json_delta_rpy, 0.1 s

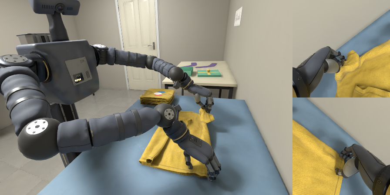R 687 -138 17, 3 0 -100, 100 0 3, 43, tips 15 18 124, 21 76 126, 4 76 125, -13 77 122, -28 79 109. L 687 156 81, 21 0 -98, -98 0 -21, 0, tips 19 -55 119, 28 -60 126, 4 -48 122, -13 -50 122, -28 -52 109. Base. Camera 690 -525 432, -38 84 -38, 92 38 -8

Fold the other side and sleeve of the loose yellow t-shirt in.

{"right": {"position": {"x": 0.3, "y": -0.2, "z": -1.9}}}
